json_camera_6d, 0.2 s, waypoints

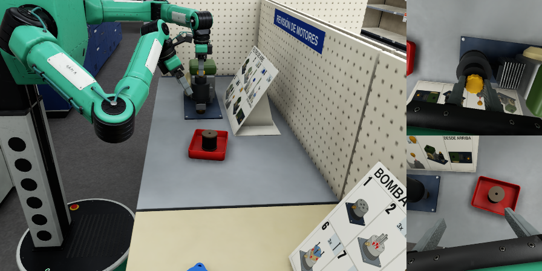R -67 -178 1155, 42 72 55, 31 46 -83, 110. L -10 -274 1393, -1 88 47, 0 -47 88, 32. Base. Camera 614, 1 -88 -47
{"right": {"position": [-0.067, -0.178, 1.155], "rotation": [0.854, -0.520, 0.029, 0.309, 0.460, -0.832], "gripper": 0.110}, "left": {"position": [-0.010, -0.274, 1.393], "rotation": [-1.000, -0.010, -0.010, -0.004, -0.475, 0.880], "gripper": 0.032}, "base": [0.000, 0.000, 0.000]}

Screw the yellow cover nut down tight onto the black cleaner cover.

{"right": {"position": [-0.067, -0.178, 1.155], "rotation": [0.854, -0.520, 0.029, 0.309, 0.460, -0.832], "gripper": 0.110}, "left": {"position": [-0.009, -0.274, 1.393], "rotation": [-0.962, -0.140, 0.232, 0.271, -0.456, 0.848], "gripper": 0.000}, "base": [0.000, 0.000, 0.000]}
